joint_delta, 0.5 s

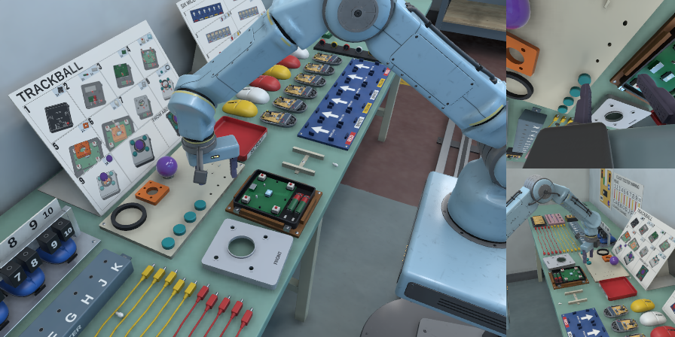R joints -18 47 1 85 -17 56 50, 617 189 73, 0 -1 -100, -71 -71 1, 61. Torso joints 499. Camera 218 753 680, 34 -68 -65, -90 -44 0

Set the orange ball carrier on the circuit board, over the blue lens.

R506650565170367719133500
